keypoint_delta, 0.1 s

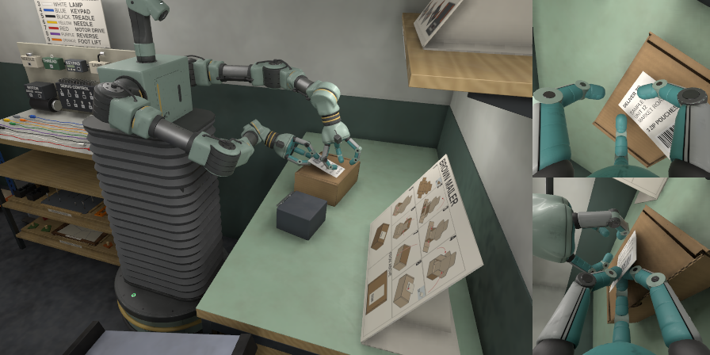R 174 533 1084, 89 24 -38, -20 97 15, 0, tips 0 -7 147, 6 5 146, -5 5 146. L 265 534 1032, 31 93 -20, -86 19 -47, 49, tips 0 33 133, 28 -16 133, -28 -16 133. Base. Camera 645, 0 49 87, 100 -1 0

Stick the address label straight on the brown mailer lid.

R500501500500504500500503500t500510495i490494494m510493494 L496504496500501499500501499t500500500i500500500m500500500 B500500500
